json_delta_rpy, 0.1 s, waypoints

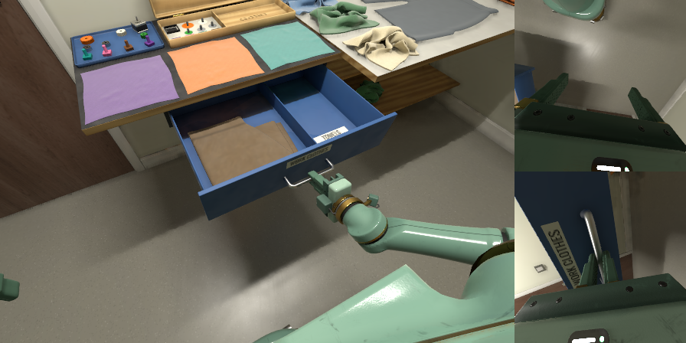R 454 -333 691, 94 0 -33, -33 -1 -94, 12. L 360 270 932, -1 0 -100, 0 100 0, 110. Base. Head -26 54. Camera 184 -32 1246, 52 -25 -81, -43 -90 0

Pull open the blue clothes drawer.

{"right": {"position": {"x": -13.3, "y": 0.7, "z": 0.5}, "rotation": {"roll": -0.1, "pitch": 0.4, "yaw": 0.2}, "grip": 0.07}, "left": {"position": {"x": -0.4, "y": 0.1, "z": 0.1}, "rotation": {"roll": 0.0, "pitch": -0.3, "yaw": 0.0}}, "base": {"forward": -0.6, "left": -0.1, "turn_left": 0.0}, "head": {"pan": 0.8, "tilt": -0.2}}
